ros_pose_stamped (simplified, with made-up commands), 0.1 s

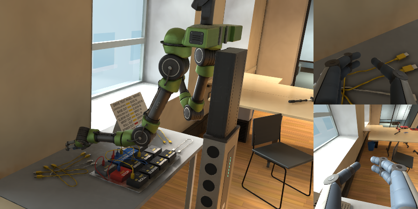R 467 -631 428, 15 -93 -34, -98 -19 8, 24, tips 0 -21 145, 12 20 146, -12 20 146. L 697 216 87, 82 -9 -56, -32 -89 -33, 24, tips 0 21 145, 12 -20 147, -12 -20 146. Base. Camera -524 1556 927, 43 -85 -29, -88 -47 7
right_pose: {position: {x: 0.4671, y: -0.6306, z: 0.4279}, orientation: {x: 0.646, y: -0.502, z: 0.421, w: 0.391}}
right_gripper: {position: 0.0238}
right_thumb: {thumb_x: 0.0000, thumb_y: -0.0209, thumb_z: 0.1451}
right_index: {index_x: 0.0115, index_y: 0.0197, index_z: 0.1464}
right_middle: {middle_x: -0.0115, middle_y: 0.0201, middle_z: 0.1463}
left_pose: {position: {x: 0.6965, y: 0.2158, z: 0.0866}, orientation: {x: -0.854, y: 0.226, z: -0.464, w: 0.071}}
left_gripper: {position: 0.0244}
left_thumb: {thumb_x: 0.0000, thumb_y: 0.0214, thumb_z: 0.1453}
left_index: {index_x: 0.0115, index_y: -0.0200, index_z: 0.1467}
left_middle: {middle_x: -0.0115, middle_y: -0.0202, middle_z: 0.1463}
base: {forward: 0.0000, left: 0.0000, turn_left: 0.000}

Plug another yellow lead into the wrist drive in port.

right_pose: {position: {x: 0.4675, y: -0.6305, z: 0.4278}, orientation: {x: 0.647, y: -0.502, z: 0.421, w: 0.391}}
left_pose: {position: {x: 0.6966, y: 0.2157, z: 0.0862}, orientation: {x: -0.854, y: 0.226, z: -0.463, w: 0.072}}
left_gripper: {position: 0.0241}
left_thumb: {thumb_x: 0.0000, thumb_y: 0.0213, thumb_z: 0.1453}
left_index: {index_x: 0.0115, index_y: -0.0205, index_z: 0.1465}
left_middle: {middle_x: -0.0115, middle_y: -0.0197, middle_z: 0.1461}
base: {forward: 0.0122, left: 0.0464, turn_left: -0.002}
